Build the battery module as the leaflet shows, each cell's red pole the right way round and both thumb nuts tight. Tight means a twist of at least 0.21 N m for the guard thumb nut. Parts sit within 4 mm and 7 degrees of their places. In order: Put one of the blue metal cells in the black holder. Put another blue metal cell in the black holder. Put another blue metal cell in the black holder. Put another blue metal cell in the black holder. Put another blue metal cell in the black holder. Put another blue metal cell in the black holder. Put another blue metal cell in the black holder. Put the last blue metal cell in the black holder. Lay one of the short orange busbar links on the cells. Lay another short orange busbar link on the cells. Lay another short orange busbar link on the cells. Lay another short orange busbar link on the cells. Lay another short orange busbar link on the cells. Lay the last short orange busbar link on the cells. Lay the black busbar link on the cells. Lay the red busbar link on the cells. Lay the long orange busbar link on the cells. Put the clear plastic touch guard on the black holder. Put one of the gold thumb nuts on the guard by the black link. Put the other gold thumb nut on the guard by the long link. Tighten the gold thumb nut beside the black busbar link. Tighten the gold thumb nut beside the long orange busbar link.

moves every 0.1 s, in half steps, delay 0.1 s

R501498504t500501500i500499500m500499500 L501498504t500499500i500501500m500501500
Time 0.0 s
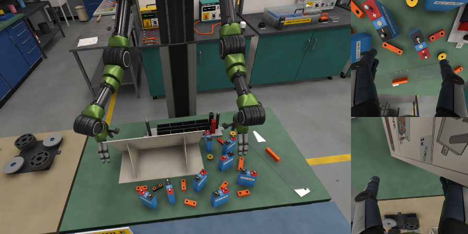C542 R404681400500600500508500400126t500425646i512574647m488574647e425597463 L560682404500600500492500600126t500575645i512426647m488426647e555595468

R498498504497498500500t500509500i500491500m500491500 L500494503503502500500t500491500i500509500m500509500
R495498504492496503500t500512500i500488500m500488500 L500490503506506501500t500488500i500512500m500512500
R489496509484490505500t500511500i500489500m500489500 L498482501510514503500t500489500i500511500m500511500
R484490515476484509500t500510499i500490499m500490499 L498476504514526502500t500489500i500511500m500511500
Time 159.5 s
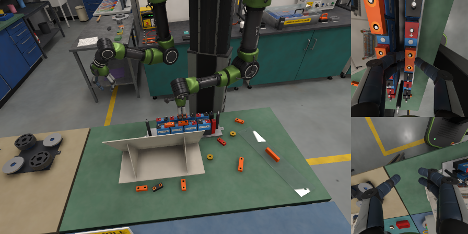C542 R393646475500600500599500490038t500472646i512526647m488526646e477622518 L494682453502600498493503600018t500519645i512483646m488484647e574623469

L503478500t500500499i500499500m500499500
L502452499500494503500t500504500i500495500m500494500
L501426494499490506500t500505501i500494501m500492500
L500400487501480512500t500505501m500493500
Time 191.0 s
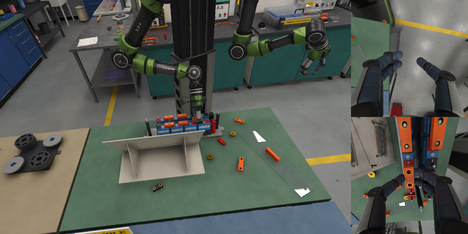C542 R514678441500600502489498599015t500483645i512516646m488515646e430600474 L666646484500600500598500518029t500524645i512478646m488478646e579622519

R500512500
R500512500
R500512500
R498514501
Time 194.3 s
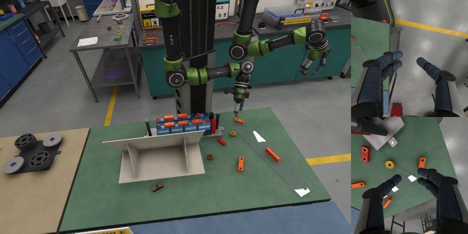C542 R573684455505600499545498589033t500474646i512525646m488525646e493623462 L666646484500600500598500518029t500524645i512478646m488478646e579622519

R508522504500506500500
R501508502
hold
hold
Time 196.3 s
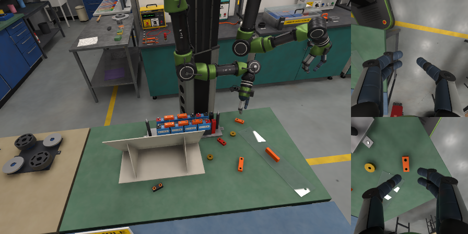C542 R580688466504600499550499587033t500474646i512525646m488525646e500623472 L673646493499600499599501517029t500524645i512478646m488478646e584622528

hold
hold
hold
hold
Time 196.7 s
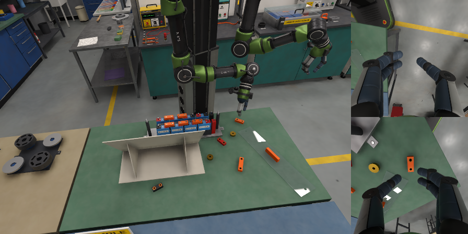C542 R579689463505600499550498587033t500474646i512525646m488525646e500623471 L671646490500600500599500517029t500524645i512478646m488478646e584622527

hold
hold
hold
hold
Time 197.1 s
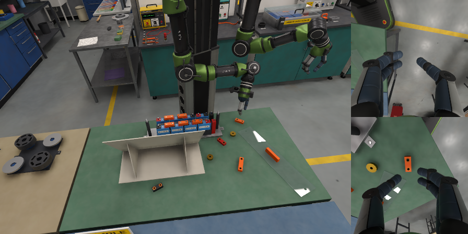C542 R580688464505600499550498587033t500474646i512525646m488525646e500623472 L672646491500600500599500517029t500524645i512478646m488478646e584622527

hold
hold
R500500503
R500510503500500503500
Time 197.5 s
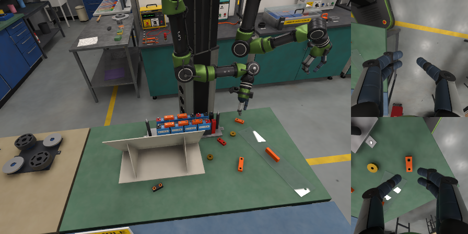C542 R579688464505600499550498587033t500474646i512525646m488525646e500623472 L672646491500600500599500517029t500524645i512478646m488478646e584622527

R498520501501500504500
R500538500501500507500
R500548500501500507500
R500548500
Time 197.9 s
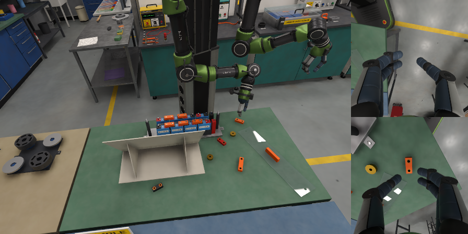C542 R580693464502600499550500587033t500474646i512525646m488525646e503622472 L672646491500600500599500517029t500524645i512478646m488478646e584622527

R498540501501500504500
R498528501
R498518501
R498510501
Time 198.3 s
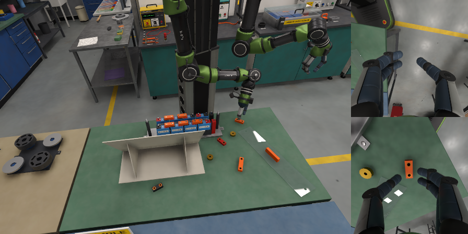C542 R580698464500600500550500587033t500474646i512525646m488525646e505622472 L672646491500600500599500517029t500524645i512478646m488478646e584622527

hold
hold
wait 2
R496510501500504497500
R494522499500508497500t500504500i500496500m500496500
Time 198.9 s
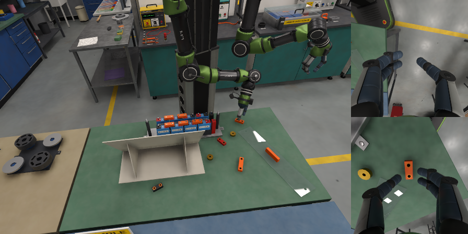C542 R580699464500600500550500587033t500474646i512525646m488525646e505622472 L672646491500600500599500517029t500524645i512478646m488478646e584622527

R494538499t500505500
R494548499500508500500t500505500i500496500m500496500
R496544501500506500500t500505500i500496500m500496500
R497534500t500505500i500496500m500496500
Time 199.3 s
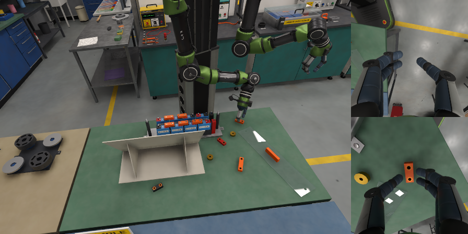C542 R579705464500600500553500585025t500479645i512521646m488521646e507622472 L672646491500600500599500517029t500524645i512478646m488478646e584622527

Rt500505500i500496500m500496500
Rt500505500i500496500m500496500
Rt500501500i500501500m500500501
Rt500506498i500496499m500496499
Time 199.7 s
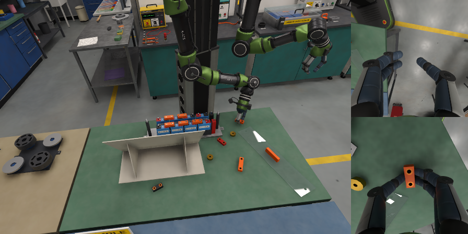C542 R579708464500600500554500584018t500483646i512518647m488518647e508622472 L672646491500600500599500517029t500524645i512478646m488478646e584622527

Rt500512495i500491497m500491497
Rt500516493i500487496m500487495
hold
R498492501m500487495
R496478501500498500500i500487496
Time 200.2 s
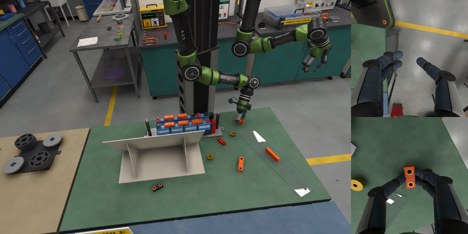C542 R579708464500600500554500584015t500485645i512517646m488517647e508622472 L672646491500600500599500517029t500524645i512478646m488478646e584622527

R493450501500492500500
R487420500500486500500
R476394499500480500500
R462376497500474500500
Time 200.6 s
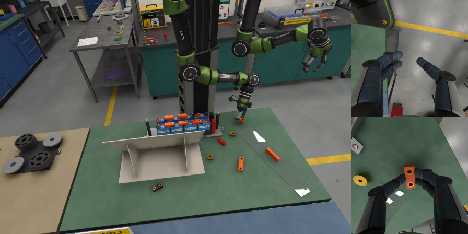C542 R579700464500600500551500586015t500485645i512517647m488517646e503622472 L672646491500600500599500517029t500524645i512478646m488478646e584622527

R441372493500470500500
R421376490500468500500
R400390487500468500500
R386404485498468501500
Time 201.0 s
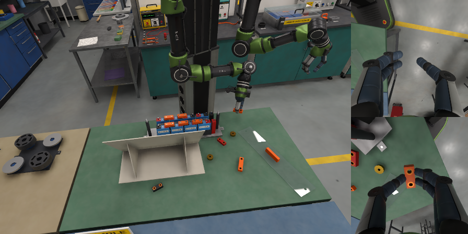C542 R570682463501600501537499593014t500485645i512517647m488517646e488622471 L672646491500600500599500517029t500524645i512478646m488478646e584622527

R372422483498468501500
R364438482498466501500
R356454481500466500500
R352468479500466500500
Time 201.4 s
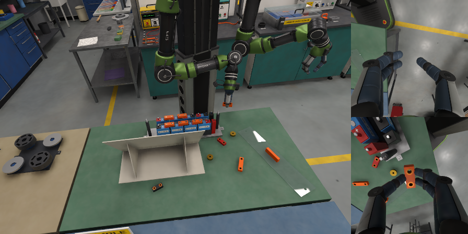C542 R552670460501600500521500598014t500485645i512517647m488517646e466618468 L671646491500600500599500517029t500524645i512478646m488478646e584622527

R349482479500468500500
R350496480498468501500
R358514481498470501500
R374530485500472500500
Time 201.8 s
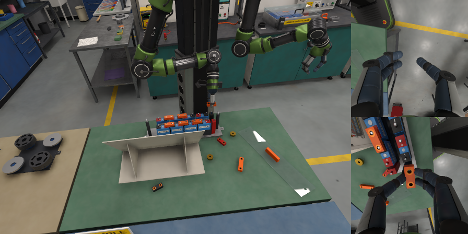C542 R529667457500600500504500600014t500485645i512517647m488517646e441606466 L671646491500600500599500517029t500524645i512478646m488478646e584622527

R402542488500478500500
R431546493500484500500
R461538495
R480528498
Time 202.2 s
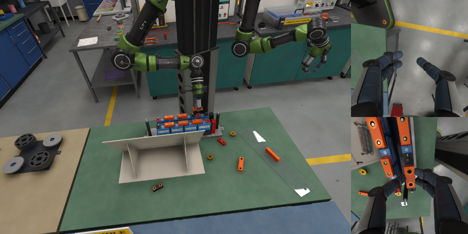C542 R514673455500600500492500600014t500485645i512517647m488517646e429596466 L671646491500600500599500517029t500524645i512478646m488478646e584622527

R494516499
hold
hold
hold
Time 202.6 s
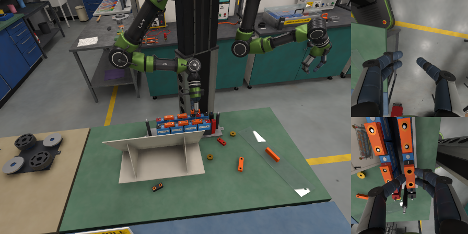C542 R513676455500600500491500600014t500485645i512517647m488517646e429595466 L671646491500600500599500517029t500524645i512478646m488478646e584622527

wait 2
Rt500514495i500487495m500487495
hold
R501498502
hold
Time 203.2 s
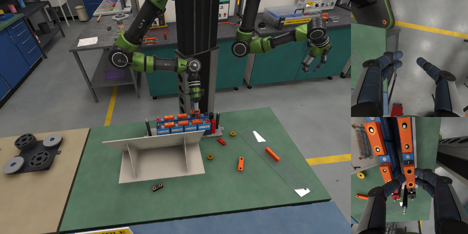C542 R513676455500600500491500600015t500485645i512517646m488517646e429595466 L671646491500600500599500517029t500524645i512478646m488478646e584622527

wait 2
R501502502
R503506500504498502500
R503510498
R503514498
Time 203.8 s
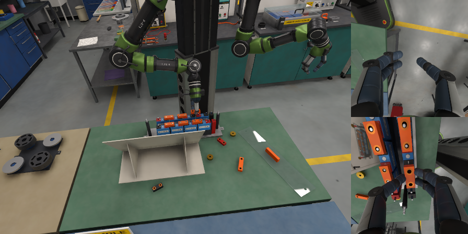C542 R513677454500600501490499600015t500485645i512517646m488517646e429596469 L671646491500600500599500517029t500524645i512478646m488478646e584622527

R502514499501500502500
R501516502
R501516502
R501516502
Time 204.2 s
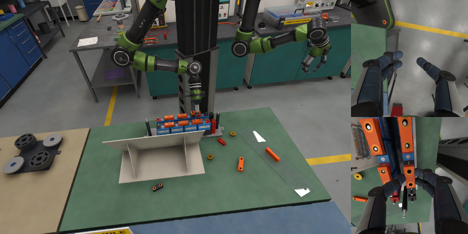C542 R513679454499600502490498600015t500485645i512516646m488517646e430597472 L671646491500600500599500517029t500524645i512478646m488478646e584622527

R500514500
R500514500
R501512502
hold
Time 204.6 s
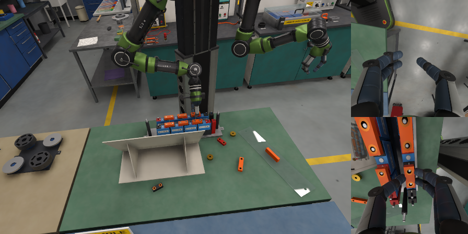C542 R513682454499600502490498600015t500485645i512516646m488517646e431597472 L671646491500600500599500517029t500524645i512478646m488478646e584622527

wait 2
Rt500510496i500490496m500490497
R500502500t500504499i500497499m500497499
R500500500t500499500i500501500m500501500
R500498500t500498500i500502500m500502500
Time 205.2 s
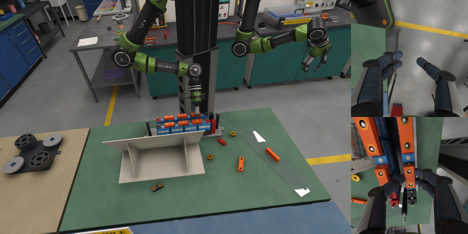C542 R513682454499600502490498599016t500484645i512517646m488517646e431598472 L671646491500600500599500517029t500524645i512478646m488478646e584622527

R500490500t500497500i500503500m500503500
R500480500500502500500t500500499i500500499m500500499
R505456491501506502500t500494500i500504500m500504500
R513436477501512502500t500492500i500505500m500505500
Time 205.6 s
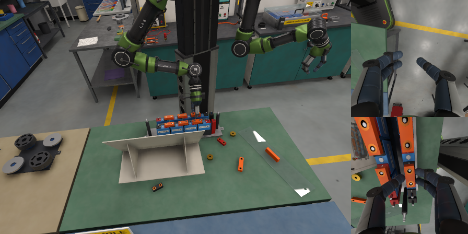C542 R513680454499600502491498600020t500482645i512519646m488519646e431597473 L671646491500600500599500517029t500524645i512478646m488478646e584622527

R525420455501524504500i500505501
R534418433499536506500
R543426413498544507500i500502500
R546438400497550505500m500501500
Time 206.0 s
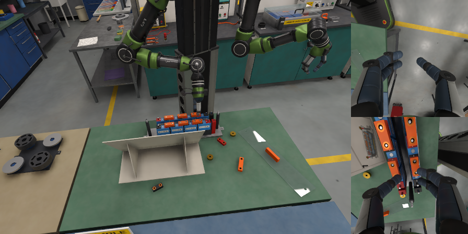C542 R517669447497600503503497600033t500474645i512524647m488524646e440603491 L671645491500600500599500517029t500524645i512478646m488478646e584622527

R549448391495552504500
R548456386494552502500
R548460383492552503500
R548462383494554505500
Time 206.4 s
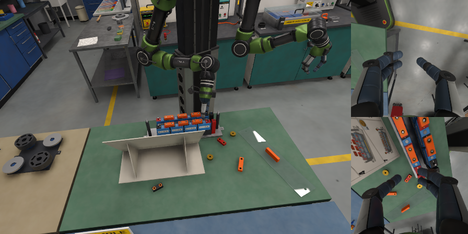C542 R525661431496600502530499595034t500474645i512525646m488525646e463614493 L671646491500600500599500517029t500524645i512478646m488478646e584622527

R548462383494554505500
R545466383495554504500
R538470384494554502500
R528478384493554501500
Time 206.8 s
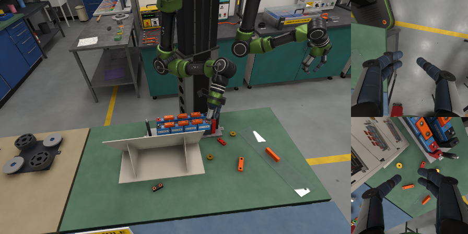C542 R532656413495600500555503583034t500474645i512525646m488525646e484621481 L671646491500600500599500517029t500524645i512478646m488478646e584622527

R515486386493552501500
R501494388493552501500
R483504394494552499500
R467512399493554498500
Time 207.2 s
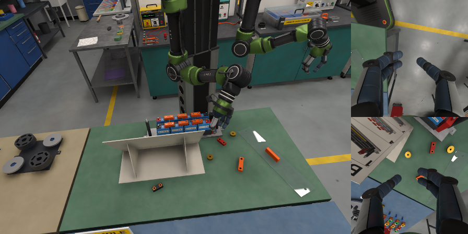C542 R534654396494600499576505565034t500474645i512525646m488525646e497623468 L672646491500600500599500517029t500524645i512478646m488478646e584622527

R449522405495554497500
R437528413495554497500
R427532420495552497500
R422534424495552497500
